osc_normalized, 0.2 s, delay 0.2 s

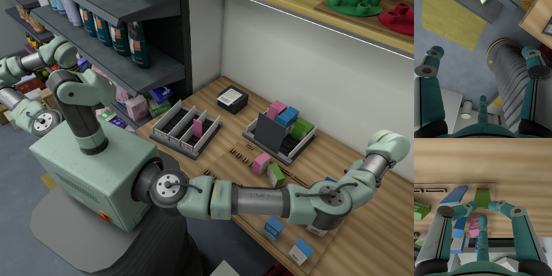R 441 -662 143, 0 0 -100, -71 -70 1, 24, tips 0 -20 147, 17 10 147, -17 10 146. L 272 399 205, 0 0 -100, 68 -74 0, 142, tips 0 82 147, 71 -41 147, -71 -41 147. Base. Camera -200 -450 929, 57 32 -75, 50 -87 1

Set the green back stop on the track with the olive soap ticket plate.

[-0.001, 0.002, -0.044, 0.000, 0.000, 0.000, 0.66, 0.000, 0.000, 0.000, 0.000, 0.000, 0.000, 0.000, 0.000, 0.000, 0.000, 0.000, 0.000, 0.000, 0.000, 0.000, -1.00, 0.000, 0.000, 0.000, 0.000, 0.000, 0.000, 0.000, 0.000, 0.000, 0.000, 0.000, 0.000]
